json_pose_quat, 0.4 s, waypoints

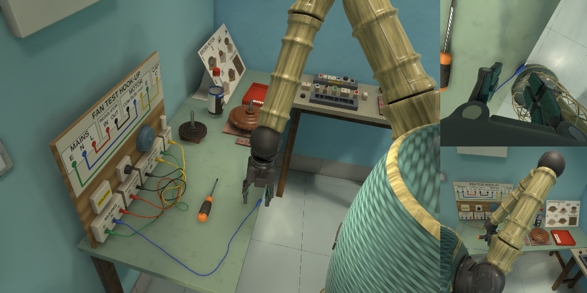R 449 -170 54, 1 -1 -100, -93 -37 -1, 54. Camera 234 492 835, 36 -67 -65, -87 -49 2
{"arm": {"position": [0.449, -0.170, 0.054], "rotation": [0.001, 0.827, -0.562, 0.009], "gripper": 0.054}}

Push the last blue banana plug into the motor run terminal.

{"arm": {"position": [0.445, -0.164, 0.026], "rotation": [0.003, 0.827, -0.562, 0.008]}}
